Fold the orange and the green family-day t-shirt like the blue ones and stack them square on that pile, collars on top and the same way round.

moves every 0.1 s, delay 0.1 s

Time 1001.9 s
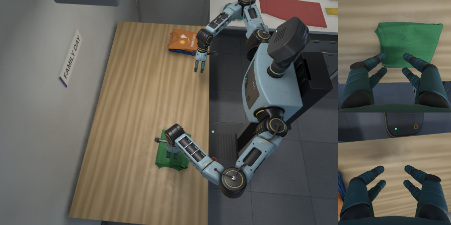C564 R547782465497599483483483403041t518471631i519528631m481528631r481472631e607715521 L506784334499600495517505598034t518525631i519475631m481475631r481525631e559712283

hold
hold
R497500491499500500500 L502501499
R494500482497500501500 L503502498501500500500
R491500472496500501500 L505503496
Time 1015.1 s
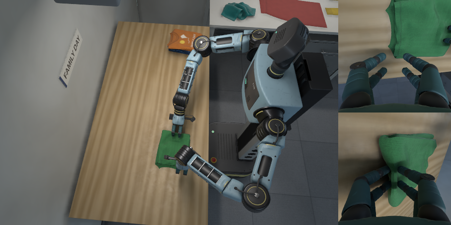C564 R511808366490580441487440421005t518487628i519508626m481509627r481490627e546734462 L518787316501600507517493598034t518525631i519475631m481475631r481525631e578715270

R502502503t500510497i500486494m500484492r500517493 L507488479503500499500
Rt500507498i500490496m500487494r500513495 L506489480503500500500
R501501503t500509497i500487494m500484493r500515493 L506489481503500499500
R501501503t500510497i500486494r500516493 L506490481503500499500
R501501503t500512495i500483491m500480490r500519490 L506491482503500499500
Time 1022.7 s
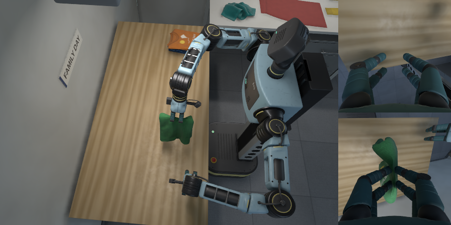C564 R510735356495596473484472405001t519489629i519506627m481508628r481490629e547694439 L525778293504598521517479596034t518525631i519475631m481475631r481525631e597715266

hold
hold
hold
hold
hold
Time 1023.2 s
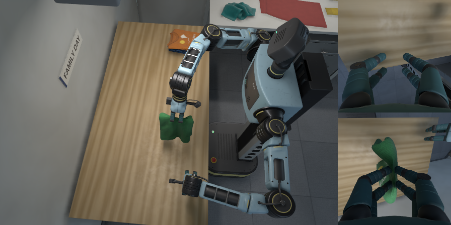C564 R510735356495596473484473405001t519489629i519506627m481508628r481490629e547694439 L525778293504598521517479596034t518525631i519475631m481475631r481525631e597715266

hold
hold
hold
hold
hold
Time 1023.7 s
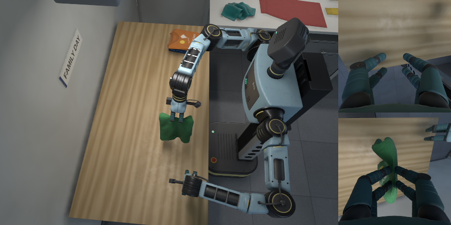C564 R510735356495596473484472405001t519489629i519506627m481508628r481490629e547694439 L525778293504598521517479596034t518525631i519475631m481475631r481525631e597715266

hold
hold
hold
hold
hold
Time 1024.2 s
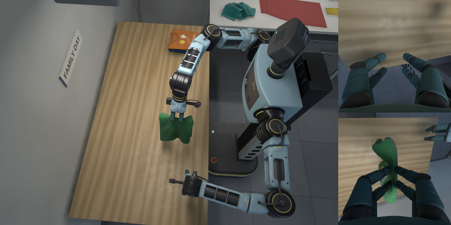C564 R510735356495596473484472405001t519489629i519506627m481508628r481490629e547694439 L525778293504598521517479596034t518525631i519475631m481475631r481525631e597715266

hold
hold
hold
hold
hold
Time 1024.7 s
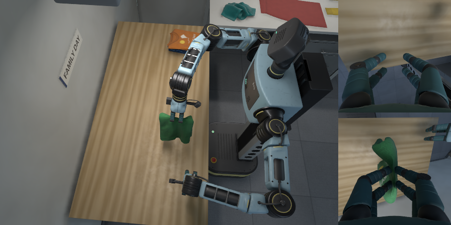C564 R510735356495596473484472405001t519489629i519506627m481508628r481490629e547694439 L525778293504598521517479596034t518525631i519475631m481475631r481525631e597715266

hold
hold
hold
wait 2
B500499500
B498493500
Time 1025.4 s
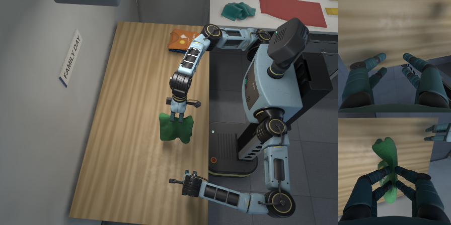C564 R510735356495596473484472405001t519489629i519506627m481508628r481490629e547694439 L525778293504598521517479596034t518525631i519475631m481475631r481525631e597715266

B494483500
B490471500
B487460500
B484450500
B481443500
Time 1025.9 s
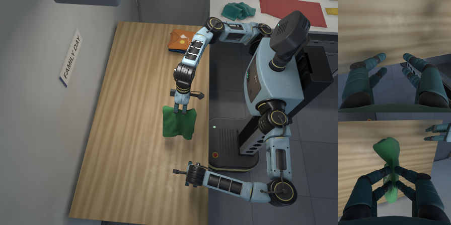C564 R515735369495596473484473405001t519489629i519506627m481508628r481490629e551693451 L530778306504598521517479596034t518525631i519475631m481475631r481525631e602715276

B479439499
B479437499
B479436500
B480438500
B481443500
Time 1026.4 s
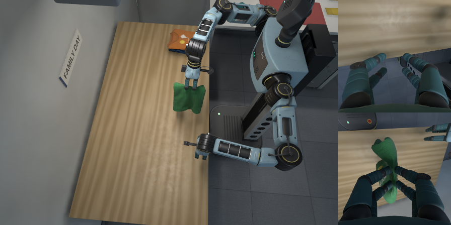C564 R528735401495596473484472405001t519489629i519506627m481508628r481490629e564694481 L543778338504598521517479596034t518525631i519475631m481475631r481525631e614715308

B484450500
B486459500
B490469500
B493480500
hold
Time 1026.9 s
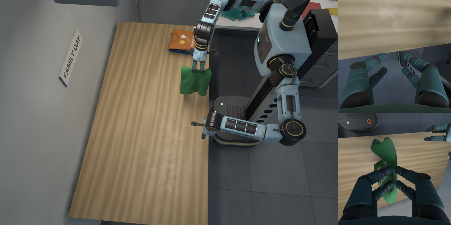C564 R537735424495596473484472405001t519489629i519506627m481508628r481490629e573694505 L551777361504598521517479596034t518525631i519475631m481475631r481525631e623715332

hold
hold
hold
hold
hold
